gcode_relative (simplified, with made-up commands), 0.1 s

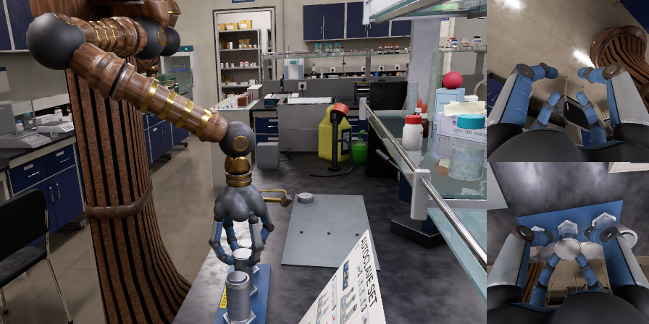R 334 -660 126, 0 0 -100, -90 -45 0, 53, tips 0 -36 178, 36 1 178, 0 36 178, -36 -1 178. L -57 635 284, 0 0 -100, 90 -43 0, 60, tips 0 40 179, 39 0 178, 0 -39 178, -39 0 178. Base. Camera 307 -1538 606, 4 96 -27, 100 -6 -4

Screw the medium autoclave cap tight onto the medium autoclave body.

T1 G91 G1 X0.0 Y0.0 Z0.0 A0.0 B0.0 C9.4 S64.2
T1 M100 (thumb) 0.0 -5.3 0.0
T1 M100 (index) 5.4 -0.6 0.1
T1 M100 (middle) -0.2 6.4 0.1
T1 M100 (ring) -5.2 0.9 0.0
T2 G91 G1 X0.0 Y0.0 Z0.0 A0.0 B0.0 C0.0 S59.4
